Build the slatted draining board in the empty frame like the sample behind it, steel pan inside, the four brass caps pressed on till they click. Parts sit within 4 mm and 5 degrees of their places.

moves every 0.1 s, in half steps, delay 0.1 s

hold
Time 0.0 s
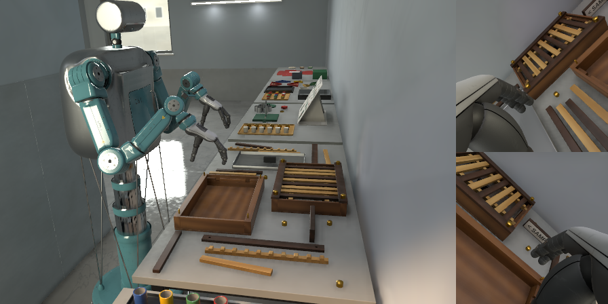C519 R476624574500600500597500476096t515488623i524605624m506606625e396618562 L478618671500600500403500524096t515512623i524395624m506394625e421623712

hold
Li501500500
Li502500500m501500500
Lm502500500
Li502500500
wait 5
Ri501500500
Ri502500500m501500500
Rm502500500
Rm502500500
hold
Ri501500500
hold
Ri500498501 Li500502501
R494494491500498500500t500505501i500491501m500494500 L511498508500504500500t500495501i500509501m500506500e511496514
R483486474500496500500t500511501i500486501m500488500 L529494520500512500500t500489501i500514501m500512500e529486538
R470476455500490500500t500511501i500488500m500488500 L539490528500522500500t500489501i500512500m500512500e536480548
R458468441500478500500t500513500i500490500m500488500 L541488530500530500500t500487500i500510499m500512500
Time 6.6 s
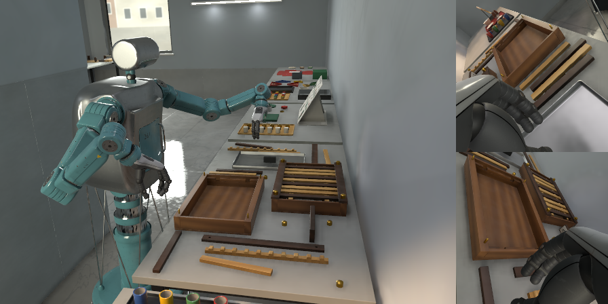C519 R437632518499600500585501553029t515524624i523569626m506569625e367625522 L528645707500600500522500597029t515476624i523431626m506431625e471618737

R498536500e506546501 L500536500e505550505
R498526500e507540497 L500526502e507546507
R500514500500500498500e505526497 L498512502e503528505
R500504502
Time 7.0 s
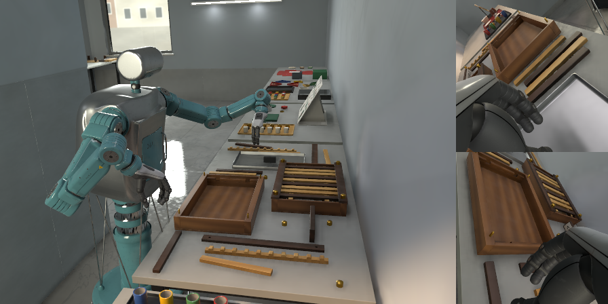C519 R437636518500600500585500553029t515524624i523569626m506569625e368633522 L528650707499600500522500597029t515476624i523431626m506431625e473627738

hold
hold
L502504498500500500500
hold
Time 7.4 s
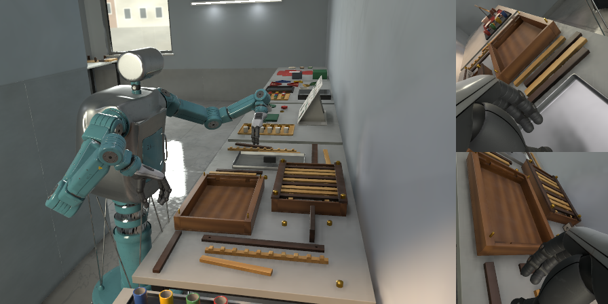C519 R436636518500600500585500553029t515524624i523569626m506569625e368633522 L528650707500600500522500597029t515476624i523431626m506431625e473627738

B503499501
B514496504
B528492507
B536490509
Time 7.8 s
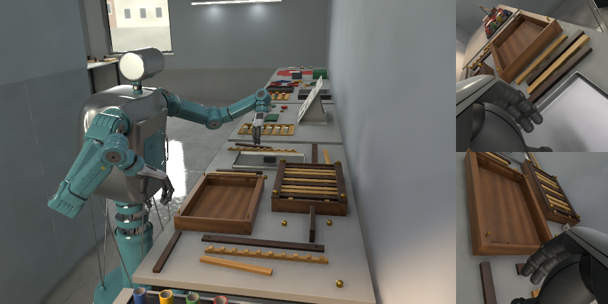C519 R443636515500600500584500554029t515524624i523569626m506569625e375633519 L532650706500600500521500598029t515476624i523431626m506431625e477627736

R505502497 L502502498 B533491508
B520494505
hold
hold
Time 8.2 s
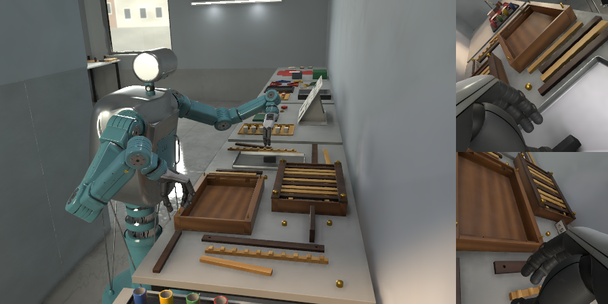C519 R455636511500600500583500555029t515524624i523569626m506569625e386633514 L540650703500600500520500598029t515476624i523431626m506431625e484627732

hold
hold
hold
hold
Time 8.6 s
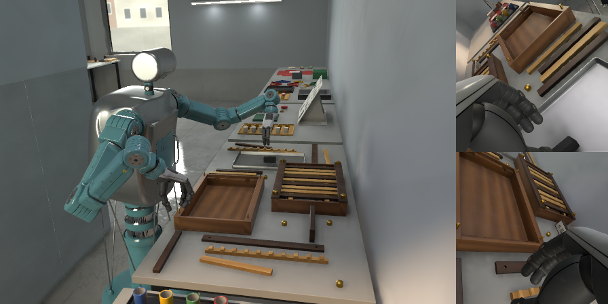C519 R454636511500600500583500555029t515524624i523569626m506569625e385633514 L540650703500600500520500598029t515476624i523431626m506431625e484627733

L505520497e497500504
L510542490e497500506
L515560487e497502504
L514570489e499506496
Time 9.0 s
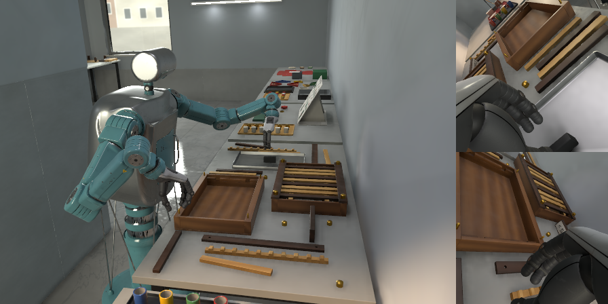C519 R454636511500600500583500555029t515524624i523569626m506569625e386633514 L542657701500600500520500598029t515476624i523431626m506431625e484627733

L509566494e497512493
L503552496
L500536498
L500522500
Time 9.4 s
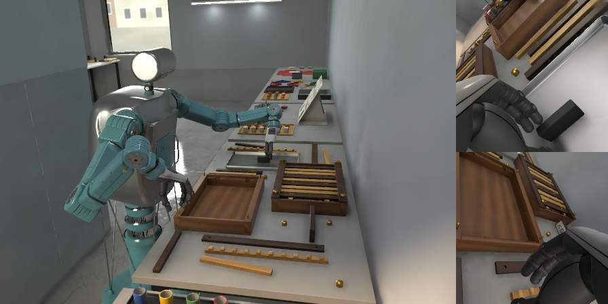C519 R454636511500600500583500555029t515524624i523569626m506569625e386633514 L543669700500600500520500598029t515476624i523431626m506431625e483630732

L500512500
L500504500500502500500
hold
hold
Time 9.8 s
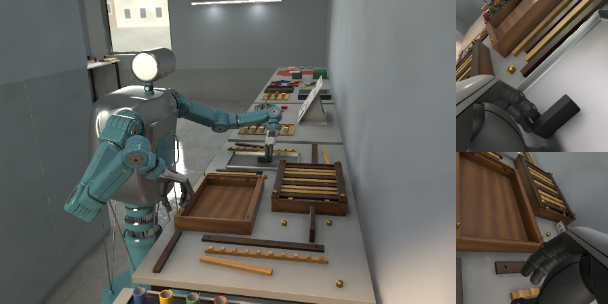C519 R454636511500600500583500555029t515524624i523569626m506569625e385633514 L543670701500600500521500598029t515476624i523431626m506431625e483630731

L500482500
L498464500
L482470501
L463490501
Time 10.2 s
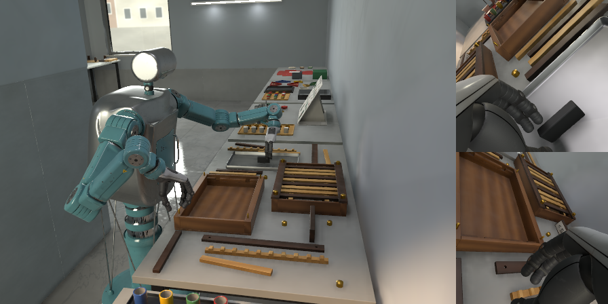C519 R454636511500600500583500555029t515524624i523569626m506569625e385633514 L540665700500600500521500598029t515476624i523431626m506431625e482629733

L463512503498500500500
L473524501
L485526501
L494520499
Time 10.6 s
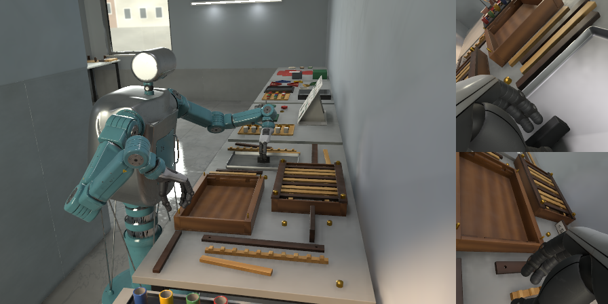C519 R454636511500600500583500555029t515524624i523569626m506569625e385633514 L535669701500600500520500598029t515476624i523431626m506431625e476633737

L500510500
L500504500
hold
hold
Lt500498500i500504499m500502500
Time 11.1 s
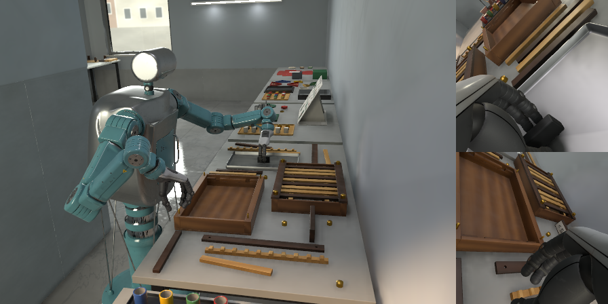C519 R454636511500600500583500555029t515524624i523569626m506569625e385633514 L535671701500600499521501598029t515476624i523431626m506431625e476634737

Lt500496500i500506499m500505500
Li500505500
Lt500496500i500503500m500505500
Li500503500m500505500
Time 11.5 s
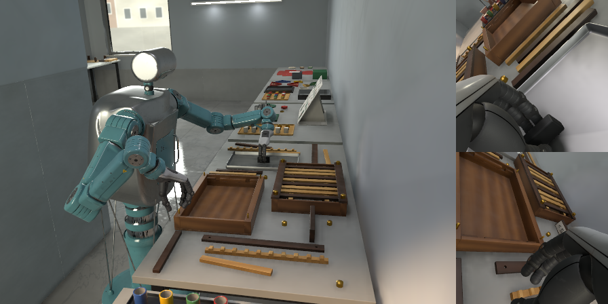C519 R454636511500600500583500555029t515524624i523569626m506569625e385633514 L535671701500600499521501598020t515472624i523437625m506436625e476634737

Lt500497500i500504500m500505500
Lt500497500i500504500m500505500
Lt500497500i500504500m500505500
Lt500497500i500505500m501500500
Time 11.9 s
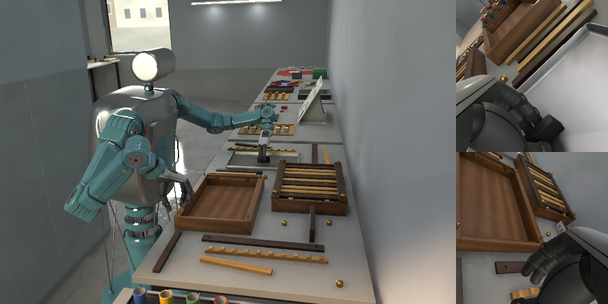C519 R454636511500600500583500555029t515524624i523569626m506569625e385633514 L535670701500600499521501598013t515468624i524441625m506441626e476634737

Lt500497500i500499500
Lt500496501i500498500
Lt500497499i500503499m500503499
Lt501487495i499510497m499509496
Lt503477490i498514495m499513494
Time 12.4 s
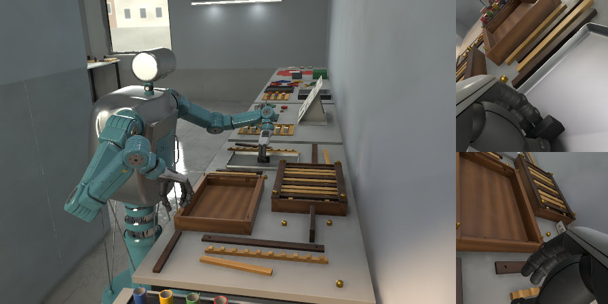C519 R454636511500600500583500555029t515524624i523569626m506569625e385633514 L535671701500600499521501598009t515466624i524442625m507441625e476634737

L500498500t503474489i497514495m499513494
L500488500
L500474500
L502450498
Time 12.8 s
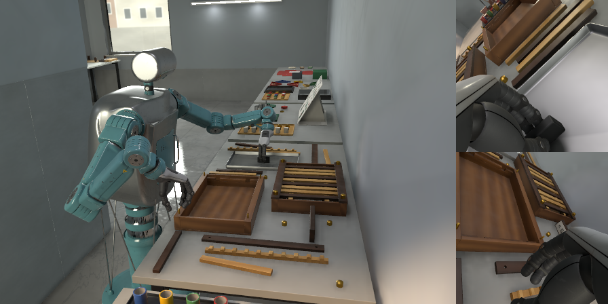C519 R454636511500600500583500555029t515524624i523569626m506569625e386633514 L535670701500600500521501598006t515465624i524444625m507443625e476633737

L500430498i497514494
L498408498500498500500e513456519
L496400489500496500500e513442527
L483422460500488500500e502464523
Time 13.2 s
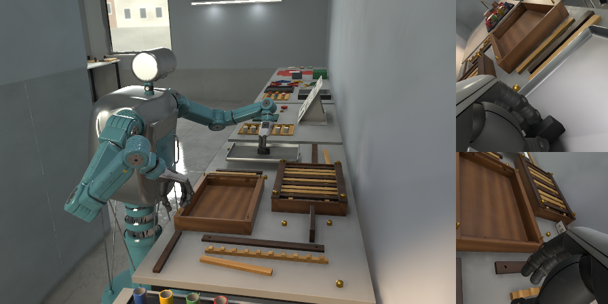C519 R454636511500600500583500555029t515524624i523569626m506569625e386633514 L535654700500600500520500598006t515465624i523444625m507443625e479625741

L469454427500478500500
L462478413500468500500
L462488413498464500500
L464494414498462500500
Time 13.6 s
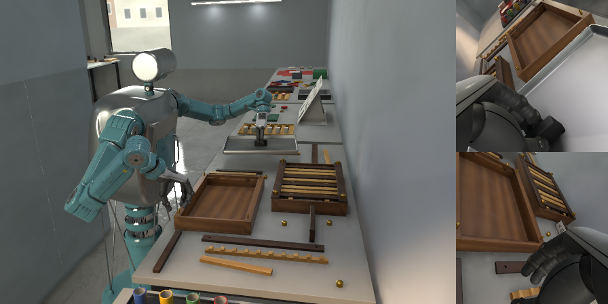C519 R454636511500600500583500555029t515524624i523569626m506569625e386633514 L528645683501600500498500600006t515465624i523444625m507443625e477626742

L466496414498462502500
L464496414498462502500
L464498414500462500500
L464498414500462500500
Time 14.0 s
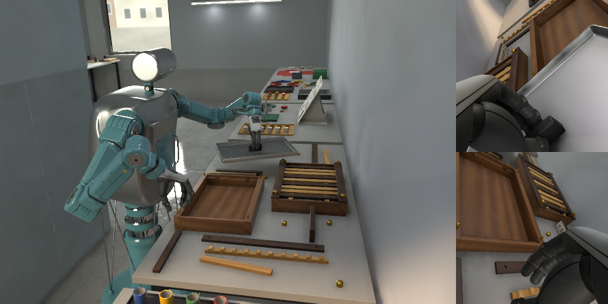C519 R454636511500600500583500555029t515524624i523569626m506569625e386633514 L521645667500600500474500597006t515465624i523444625m507443625e478630738

L464498414498462500500
L464500414498462500500
L464500414498462502500
L464502414498462502500
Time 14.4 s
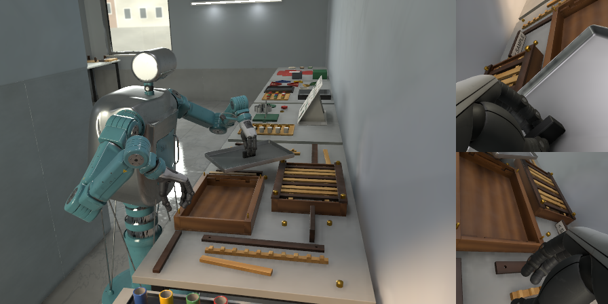C519 R454636511500600500583500555029t515524624i523569626m506569625e386633514 L513646646500600500445500584006t515465624i523444625m507443625e483635725

L463502416500462500500
L463502416500462500500
L464502414500462500500
L464502414500464500500
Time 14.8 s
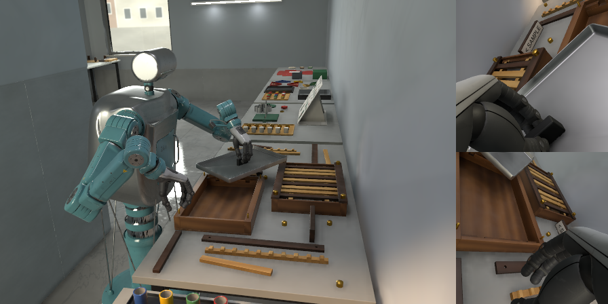C519 R454636511500600500583500555029t515524624i523569626m506569625e386633514 L506647629500600500426500568006t515465624i523444625m507443625e488638704

L464500414498464500500e512486396
L463502416498462500500e520462406
L463502416500462500500e520446406
L464502414500462500500e511440400
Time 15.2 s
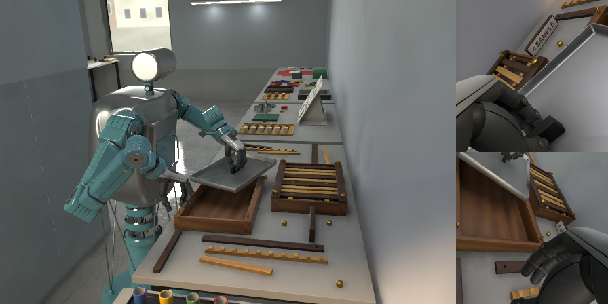C519 R454636511500600500583500555029t515524624i523569626m506569625e386633514 L498648611500600500411500545006t515465624i523444625m507443625e492632682

L464500412498464500500e501438398
L464502412498472500500e494438403
L465506418500480502500e488440416
L475518442e488458447
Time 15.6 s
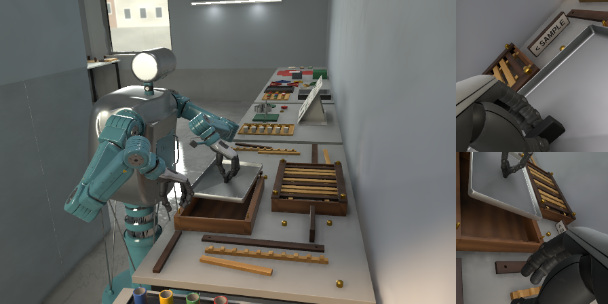C519 R454636511500600500583500555029t515524624i523569626m506569625e386633514 L490650590500600501402500521006t515465624i523444625m507443625e490619661

L485526471498498500500e494478478
L496520491498500500500e501492496
Le502496500
hold
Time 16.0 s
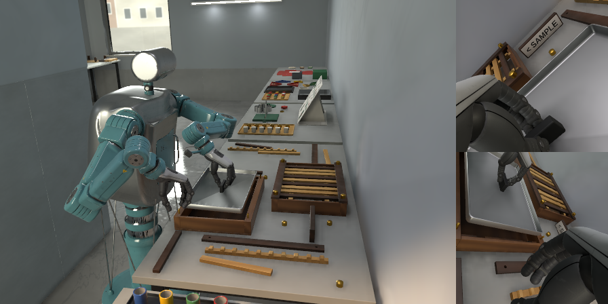C519 R454636511500600500583500555029t515524624i523569626m506569625e386633514 L488654586500600500402500520006t515465624i523444625m507443625e490616658

hold
hold
L500508500501500496500
L498522500499498494500m498513493e500500498
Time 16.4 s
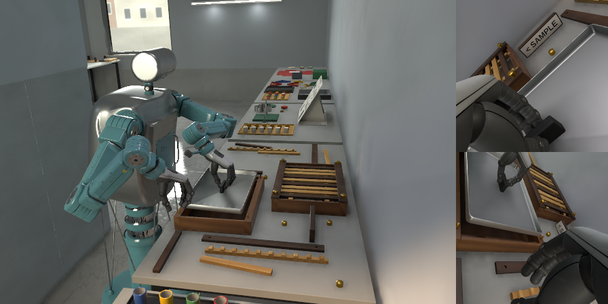C519 R454636511500600500583500555029t515524624i523569626m506569625e386633514 L488655586501600500402501520006t515465624i523444625m507443625e490616658

L498532500e500504500
L500534500e497512504
L502536500e495516505
L500534500e495516503
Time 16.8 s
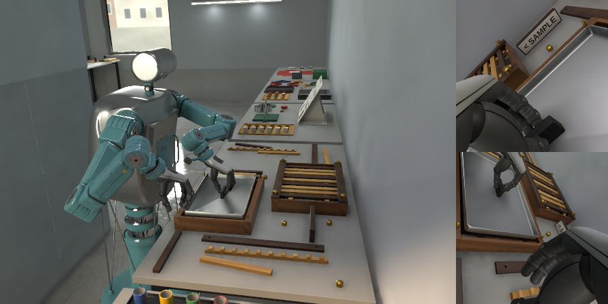C519 R454636511500600500583500555029t515524624i523569626m506569625e386633514 L488662586503600500402503519006t515465624i523444625m506444625e489618659

L500528500e498512502
L500522500
L500516502
L500510502
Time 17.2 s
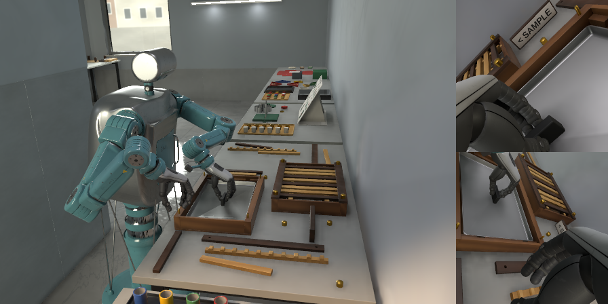C519 R454636511500600500583500555029t515524624i523569626m506569625e386633514 L488668586503600500402503519006t515465624i523444625m506444625e488621659

hold
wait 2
L498500500t502487496i499507497m500506497
Lt500501500i500501500m500501500
Li500499500m500499500
